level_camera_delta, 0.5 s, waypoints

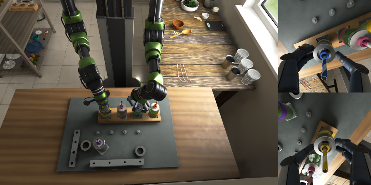R -144 803 373, 0 100 0, -56 0 83, 53, tips 0 -36 145, 12 35 146, -12 35 146. L 43 803 381, 0 100 0, -91 0 42, 53, tips 0 36 145, 12 -34 146, -12 -35 146. Base. Camera 1808, 5 86 51, 100 -6 0

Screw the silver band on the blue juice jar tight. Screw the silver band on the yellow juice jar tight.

R500500502500374500509t500495500i500504500m500504500 L501500499500373500508t500505500i500496500m500496500 B500500500
